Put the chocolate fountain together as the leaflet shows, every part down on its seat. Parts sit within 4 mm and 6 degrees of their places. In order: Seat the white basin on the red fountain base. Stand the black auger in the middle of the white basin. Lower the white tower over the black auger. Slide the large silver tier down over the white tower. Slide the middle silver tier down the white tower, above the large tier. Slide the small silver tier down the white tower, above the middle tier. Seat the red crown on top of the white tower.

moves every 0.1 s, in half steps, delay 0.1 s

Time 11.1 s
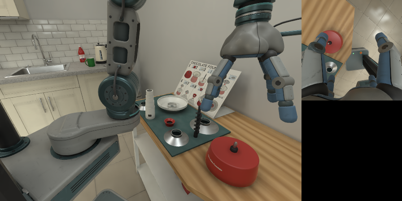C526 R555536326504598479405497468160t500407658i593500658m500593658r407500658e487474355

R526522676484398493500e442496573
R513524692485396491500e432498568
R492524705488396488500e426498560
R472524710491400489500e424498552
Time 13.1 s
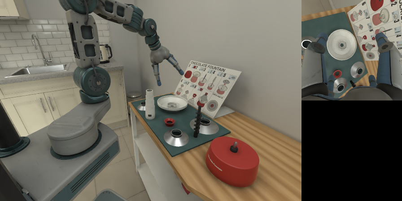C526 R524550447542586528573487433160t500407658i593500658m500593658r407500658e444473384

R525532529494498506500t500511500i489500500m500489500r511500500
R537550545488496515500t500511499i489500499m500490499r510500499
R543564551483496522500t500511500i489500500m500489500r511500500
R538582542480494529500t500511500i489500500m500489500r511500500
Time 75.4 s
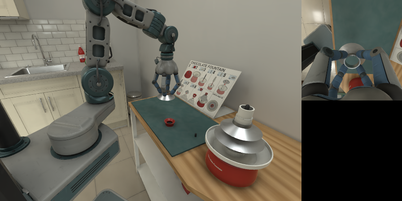C526 R521566414500600500595500468041t500472656i530500657m500531657r470500657e459474387

R563460416500526500500
R565460418500526500500
R563458419498526501500e535504485
R562458417498526501500e540504485
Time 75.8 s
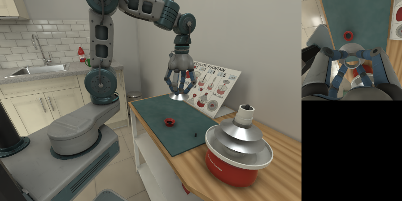C526 R534557397500600501587500451041t500472656i530500657m500531657r470500657e465474382

R562460417499524498500e544504480
R563460416499524498500
R563458416500526500500
R562458417500526500500
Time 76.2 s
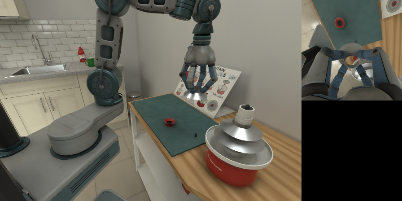C526 R547548379500600500577500436041t500472656i530500657m500531657r470500657e474475377

R562460417500524500500
R562460417500524500500
R562460417500522500500
R563464416499518498500
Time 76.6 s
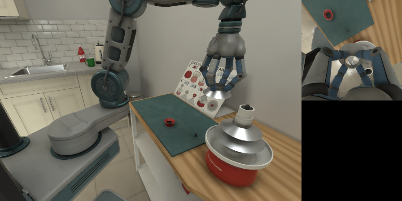C526 R560540362500600500564501423041t500472656i530500657m500531657r470500657e487477370

R560480418499512498500t500513495i478501490m500478490e567518445
R556504423500508500500e560514442
R543526440e543510459
R522542470500502500500e519504486
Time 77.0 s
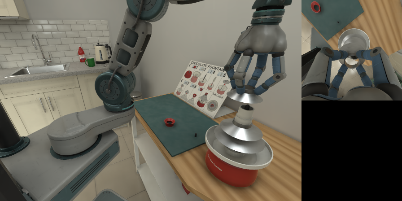C526 R574538343500600500557501418041t500471657i530500657m500531657r470500657e503481357

R504546495e503500501
R499542503499500498500
R500532500
hold
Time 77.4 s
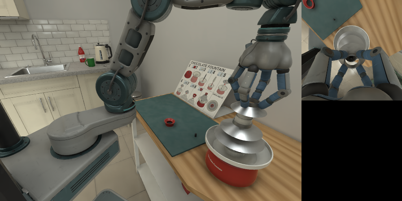C526 R574546343500600500557500418041t500471657i530500657m500531657r470500657e504481357

hold
R500500500
hold
hold
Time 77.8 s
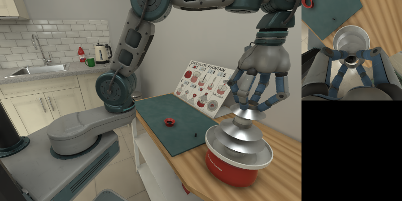C526 R574547343500600500557500418041t500471657i530500657m500531657r470500657e503481357

R497500502
R495502503
R497508502
R498514501
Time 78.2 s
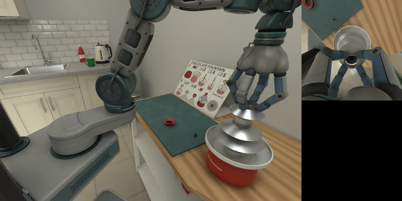C526 R574548343500600500557500418041t500471657i530500657m500531657r470500657e503481357

R500516500
R498514501
R498510501
hold
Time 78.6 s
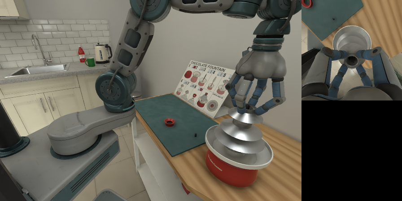C526 R573551343500600500557500418041t500471657i530500657m500531657r470500657e503481357

hold
hold
R500510500
R500522500
R500526500
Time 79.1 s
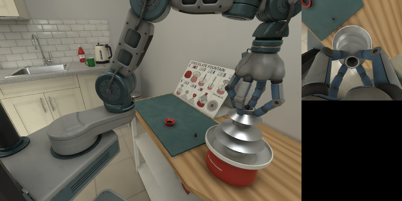C526 R573553343500600500557500418041t500471657i530500657m500531657r470500657e503481358

R500520500
R500512500
hold
hold
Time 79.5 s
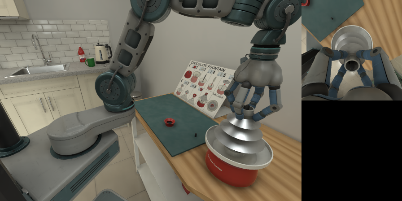C526 R573556343500600500557500418041t500471657i530500657m500531657r470500657e503481358

hold
R500502500t500506498i489501496m500489496r512501496
Rt500499500i500500501m500499500r499500500
R500500500t500498500i502500500m500502500r498500500
R500496500t500496500i504500500m500504500r496500500
R500480500t500489500i510500500m500511500r489500500
R497458502t500486500i513500500m500514500r486500500
R486436516498498492500t500490500i510500500m500509500r490500500
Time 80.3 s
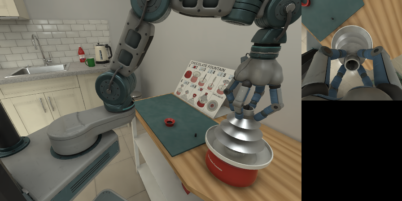C526 R574554343500600500557500418052t500465657i535500657m500536657r465500658e503481358

R473428536498496485500i505500500m500503500
R453452562496492474500
R440488574494490468500
R434514580494486464500
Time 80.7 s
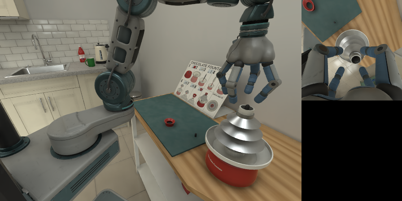C526 R569542350511599499559492419070t500456657i544500657m500545657r455500658e490476363

R436526579494484464500
R438536578493484466500
R438540578494484468500
R436542579496482470500
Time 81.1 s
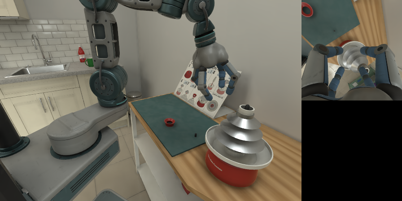C526 R556547367536593497562473427070t500455657i544500657m500544657r455500658e462473374

R436546579495482477500
R439550580496482493500
R442554581496482509500
R448558572496482524500
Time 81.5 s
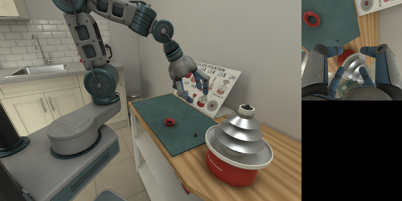C526 R542557386550587500567461437070t500455657i544500657m500544657r455500658e443473378

R452562567497482533500
R458566561496482535500
R464574555496484535500
R468582548496484535500
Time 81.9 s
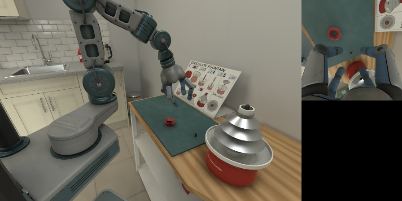C526 R532569398533595502580474447070t500455657i544500657m500544657r455500658e450473380

R474590542496484535500
R481596530497488533500
R486598523496492528500
R493582511499496517500
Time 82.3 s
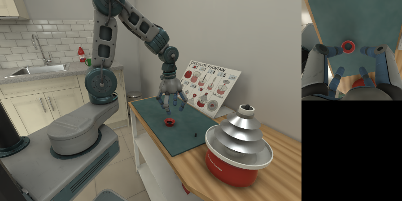C526 R525591407505600500590496457070t500455657i544500657m500544657r455500658e476477389

R498558504
R499528498
R499510498
R500500500500498500500
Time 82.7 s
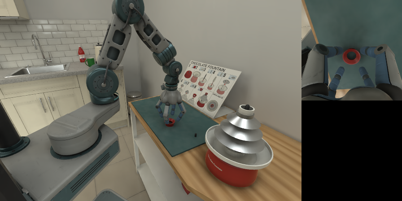C526 R525601408500600500591500458070t500455657i544500657m500544657r455500658e482480391

hold
R500498500500500500500
R500508500t500501500i497500499m500498500r504500499
R500524500t500506499i489500497m500490498r511500497
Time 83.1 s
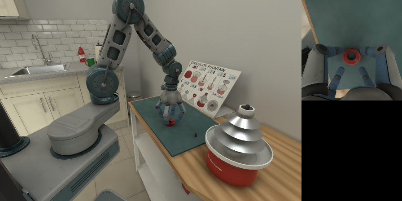C526 R525601408500600500591500458070t500455657i544500657m500544657r455500658e483481391

R501534502t500502500i496500499m500497500r504500499
R501534502t500508498i488500497m500489497r511500497
R500524500t500498501i505500502m500504501r495500502
hold
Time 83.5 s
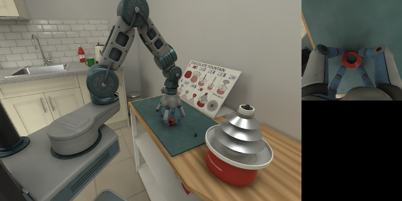C526 R524608409500600500591500458056t500461656i536500655m500536656r463500656e487484393

Ri508500502r493500502
Ri503500501r497500501
Ri501500500r499500500
Rt500505500i495500500m500496500r505500500
hold
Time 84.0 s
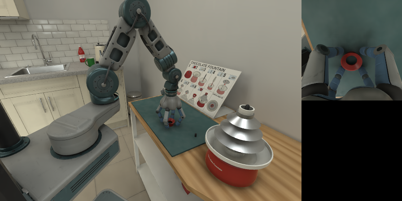C526 R525609408500600500591500458066t500457657i543500658m500542657r457500658e487484393

Rt500505500i495500500m500496500r506500500
Rt500505500i495500500m500496500r505500500
Rt500505500i495500500m500496500r505500500
Rt500505500i495500500m500496500r505500500
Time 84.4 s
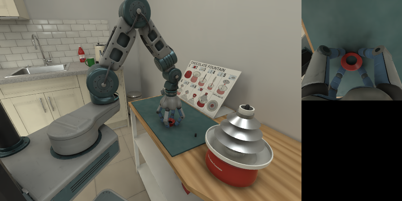C526 R525609408500600500591500458055t500463657i537500658m500538657r463500658e487484393

Rt500505500i495500500m500496500r505500500
Rt500501500i499500500m500499500r502500500
Rt500505498i492500497m500493498r508500497
Rt500509496i485500494m500486495r515500494
R500496500t500512495i480500492m500481493r519500492
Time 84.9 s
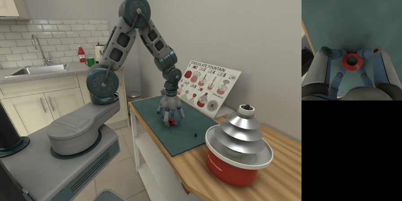C526 R525609408500600500591500458048t500468657i533500658m500535657r467500658e487484393

R502478499i482500493
R502454499
R506428494500504500500
R509408488500506500500
